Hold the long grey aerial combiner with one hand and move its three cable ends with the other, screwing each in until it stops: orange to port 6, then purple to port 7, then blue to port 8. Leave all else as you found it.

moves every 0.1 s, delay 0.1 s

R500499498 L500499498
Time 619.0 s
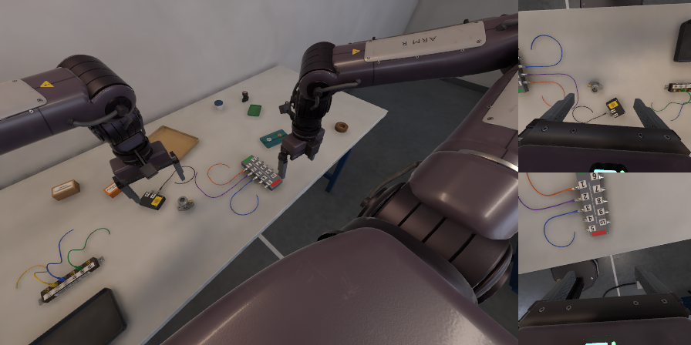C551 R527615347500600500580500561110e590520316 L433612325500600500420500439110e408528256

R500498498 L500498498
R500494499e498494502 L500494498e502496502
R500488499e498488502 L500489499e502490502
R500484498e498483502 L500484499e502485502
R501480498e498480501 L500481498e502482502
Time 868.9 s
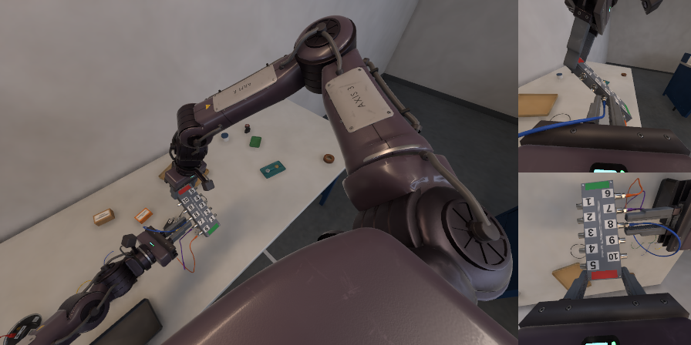C551 R437637340463593502444480420059e528535340 L442648318556521580583487445014e388590200

L501499499466487453500
L501500499466488453500
L501499499467488453500
L501499499467488453500
L501499499467488453500e506509497
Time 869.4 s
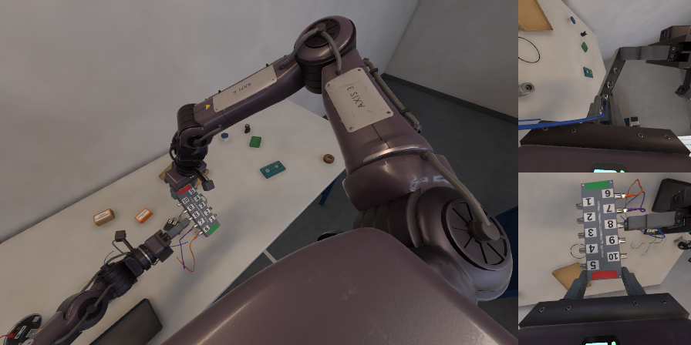C551 R437637340463593502444480420059e528535340 L442648318556521580537407498014e391595196

L501499499467488454500
L501499500467488454500
L501499500467487453500
L501500499466487453500
L502499499466488453500
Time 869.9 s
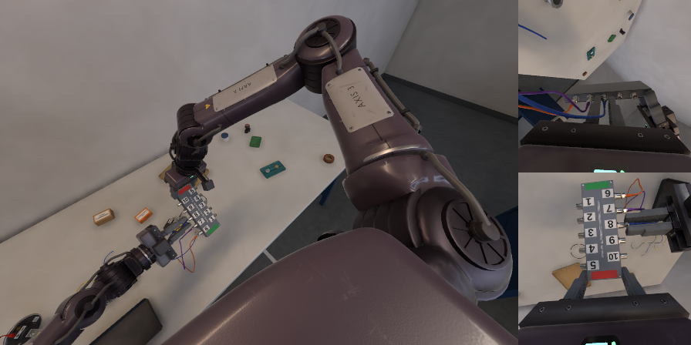C551 R437637340463593502444480420059e528535340 L442648318556521580449432553014e396601192

L502499499467488453500
L501500499467488453500
L500500499467488453500e511510500
L501499500467488453500
L501499499467488453500
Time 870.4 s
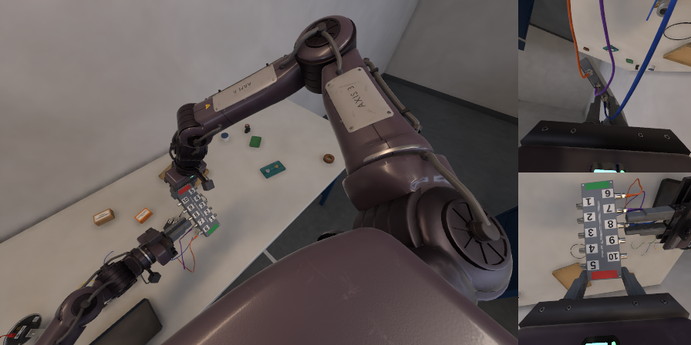C551 R437637340463593502444480420059e528535340 L442648318556521580419534548014e402607190

L502499499467488453500
L501499499467488453500
L501499499467488453500e514510502
L501499499467488453500
L501499500467488453500
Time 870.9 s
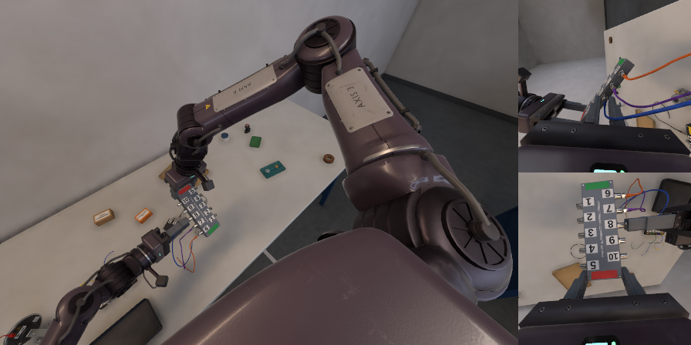C551 R437637340463593502444479420059e528535340 L442648318556521580481597489014e410613189

L501500499467488453500
L501499499466488453500
L501499499470489459500
L501499499484494477500e506504504
L501500499496498493500
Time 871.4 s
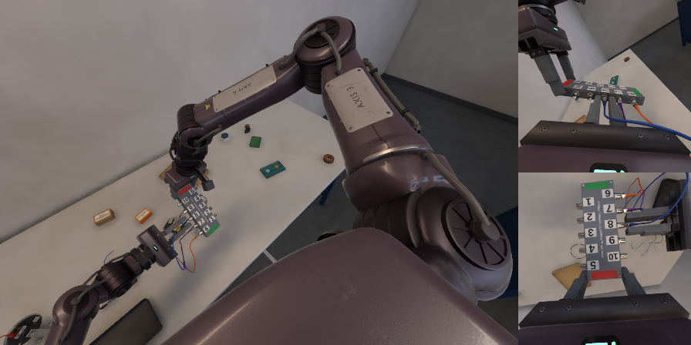C551 R437638340463593502444479420059e528535340 L442648318556521580562554443014e420619190

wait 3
L501499499500500500486
hold
L501499499
hold
hold
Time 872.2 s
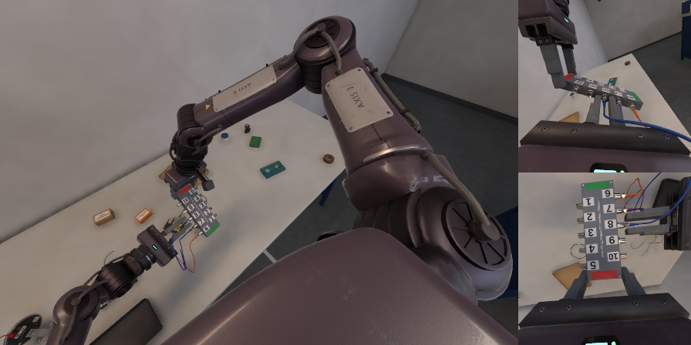C551 R437637340463593502444480420059e528535340 L442648318556521580566547442014e420619190

hold
L501499499504502506500
L501499499516506524500
L501499499528510540500
L501499499532512546500
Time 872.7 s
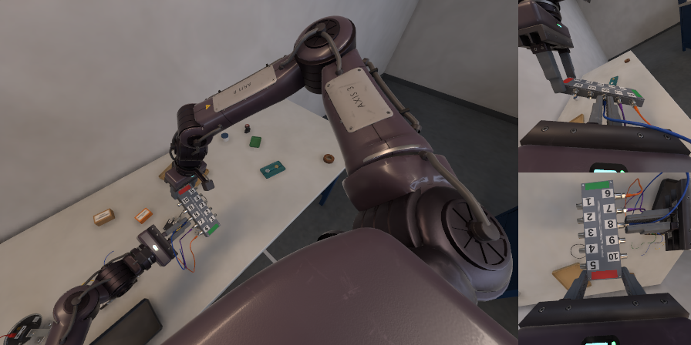C551 R437637340463593502444479420059e528535340 L442648318556521580555563445007e418619189

L501499499533512547500
L501499499533512547500
L501499499533512547500e480487503
L501499499533513547500
L501499499532512547500
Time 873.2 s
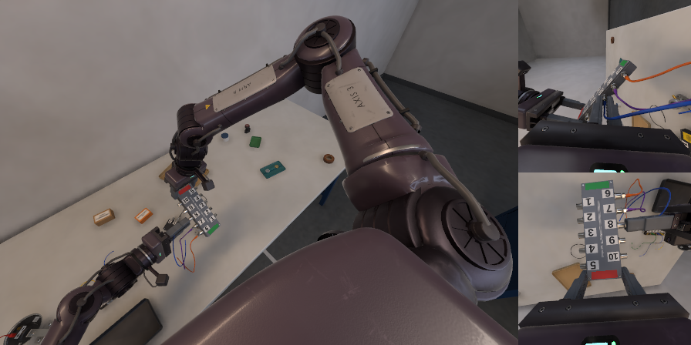C551 R437637340464593502444480420059e528535340 L442648318556521581469595497007e409612189

L501499499532512546500
L501499499533512547500
L502499499533512547500
L502499499533512547500
L501499499533512547500
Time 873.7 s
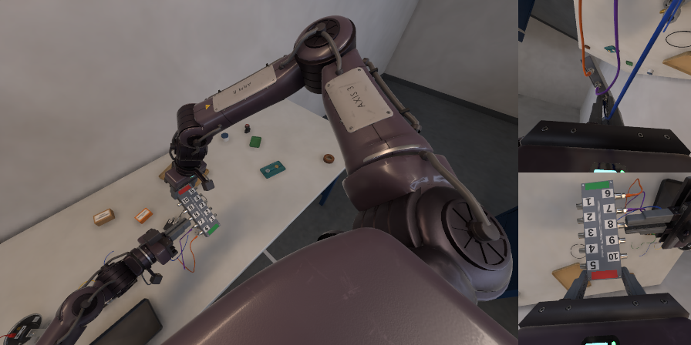C551 R437637340463593502444480420059e528535340 L442648318556521580417522552007e401606190

L501499499533512547500e487488509
L501499499533512546500
L501499499533512546500
L501499499533512547500
L502499499533512547500
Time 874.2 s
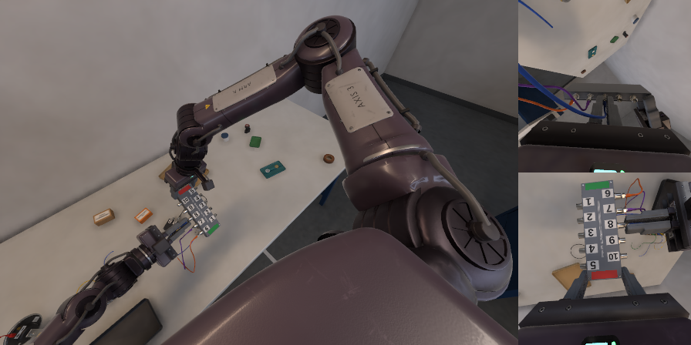C551 R437637340464593502444480420059e528535340 L442648318556521580457424549007e395600193

L502499499533512547500
L501500499533512547500
L501500499533512547500
L501500499533512547500
L501499499533512547500e492489512
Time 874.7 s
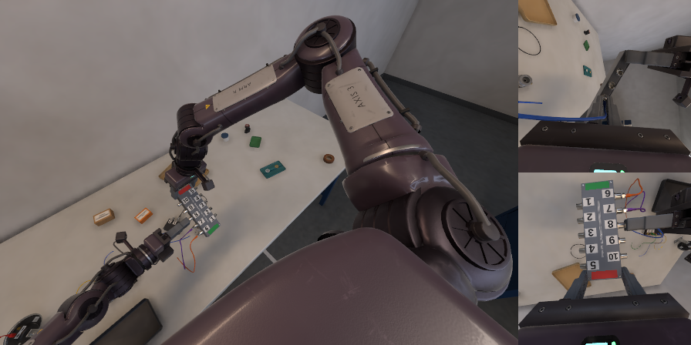C551 R437637340464593502444480420059e528535340 L442648318556521580545411492007e391595196

L501499499532512547500
L501499499532512546500
L502499499533513547500
L502500499533513547500
L501499499530512543500
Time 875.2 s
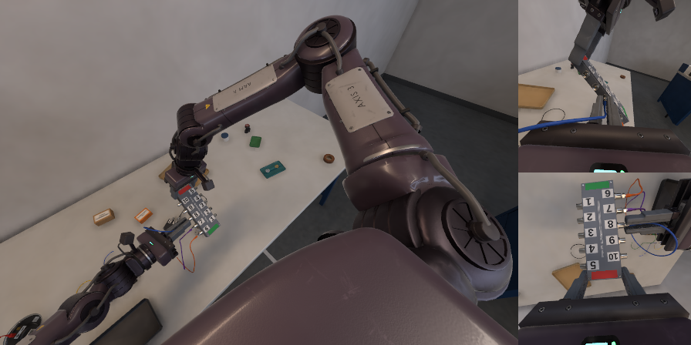C551 R437637340464593502444480420059e528535340 L442648318556521580583497444007e387589201

L501499499524509534500
L502499499518507525500
L502500499515506521500
L502500499514505520500e497490514
L502499499510504515500e496487517
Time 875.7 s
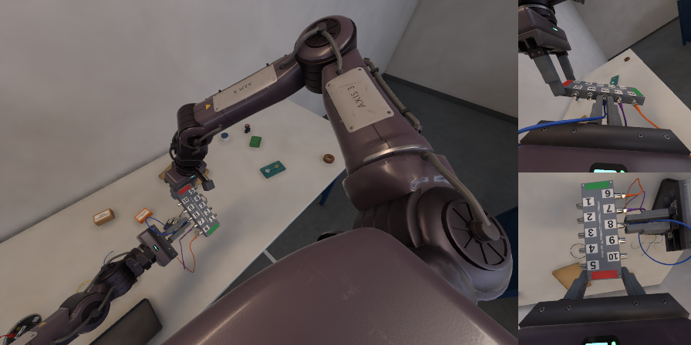C551 R437637340463593502444480420059e529535340 L442648318556521580554565446007e385586204

L501499499
L501500499501501502500
hold
L501499498500500500512
hold
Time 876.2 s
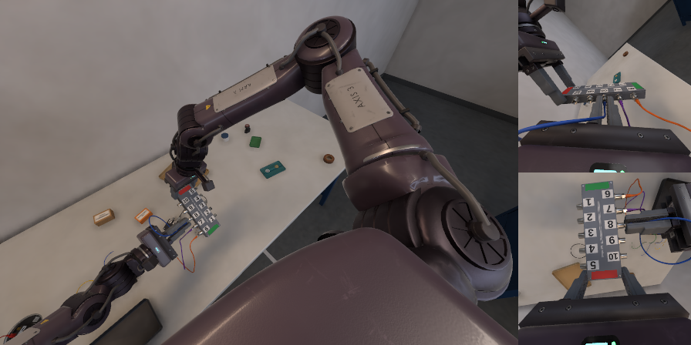C551 R437638340463593502444480420059e528535340 L442648318556521580542576451007e384583208

hold
hold
hold
L500498498499500499500
L498498495498499496500
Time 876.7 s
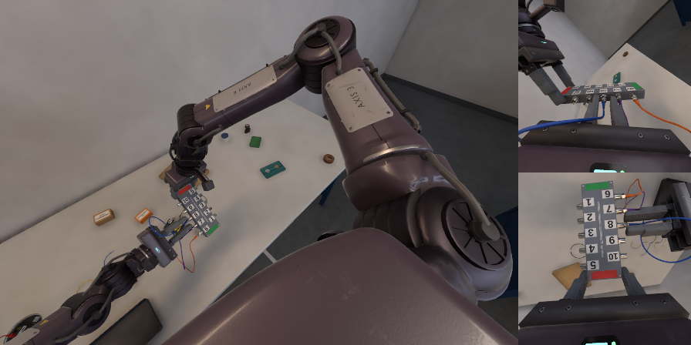C551 R437637340463593502444480420059e528535340 L442648318556521580542576450019e384583207

L495496491495498492500
L492495485491496488500
L491492480488495482500
L490489475484494477500
R504498500499501500500 L489486472482493473500
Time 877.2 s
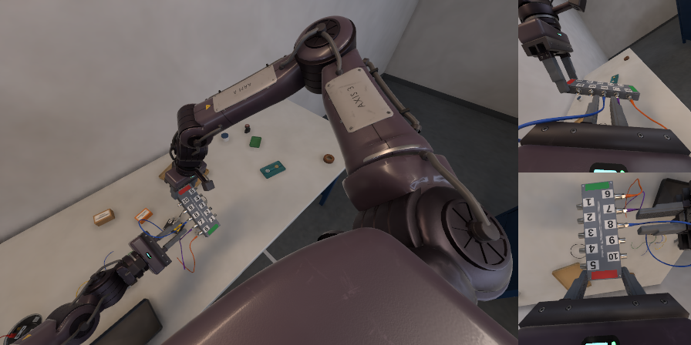C551 R437637340463593502444479420059e528535340 L439646312556521581559559444019e383581200

R507499502499504500500 L489485472480491471500
R513500506498508501500 L486489479481489473500
R519500510497512501500 L483495489484487477500
R527501514497516501500 L481501496486486481500
R532502517496520502500e533512504 L479505501486486483500
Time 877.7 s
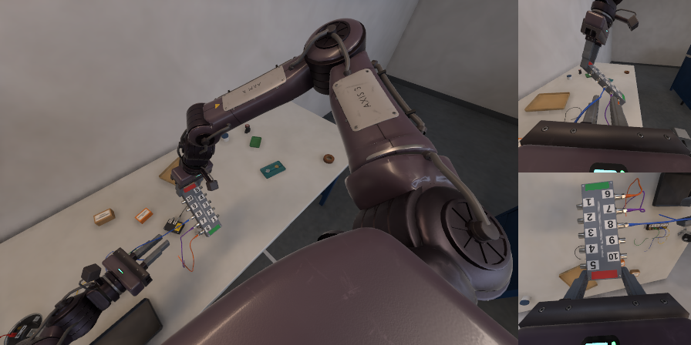C551 R442638343462593504435477428059e534537342 L431640301550522584585502448019e383575185

R537503519495523503500e540516503 L478506503487485484500e500499498
R540503520495525503500e540512500 L478507502487484485500e499497499
R542503518496526503500e538509497 L478507501487485485500
R542504515496526504500e538509494 L477507500487485484500
R542504513497526504500e536509492 L477507500487484484500
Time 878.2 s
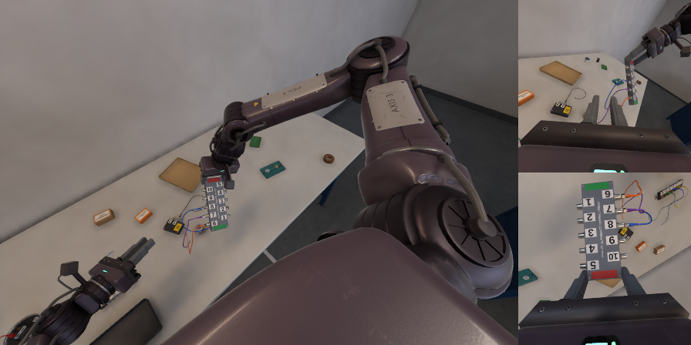C551 R461640353461591515412468464059e555543342 L418644301534531589591465478019e383574181

R543505512497526504500e538514489 L478507500486485484500
R543506511497526504500e538516486 L478506501487486485500
R544508510497526504500 L480507500488486487500
R544508508498527505500 L485504500491489490500
R544509506499528505500 L490503499494493493500
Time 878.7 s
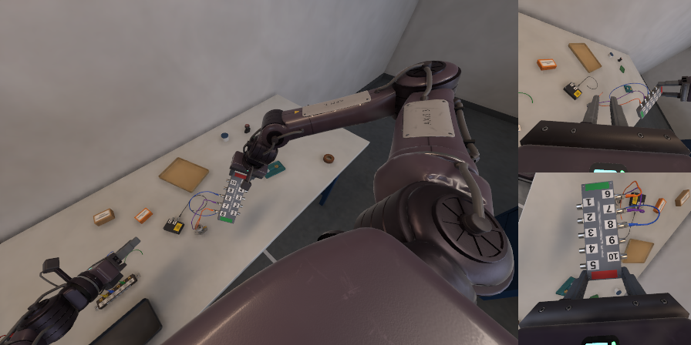C551 R484644360465589529409460512059e577550335 L405648302520545587577438514019e383572180

R544510504499529505500 L494501499496496496500
R543511503499529505500
R544512502499529504500
R544513500500530504500 L501500499
R543514500501532504500
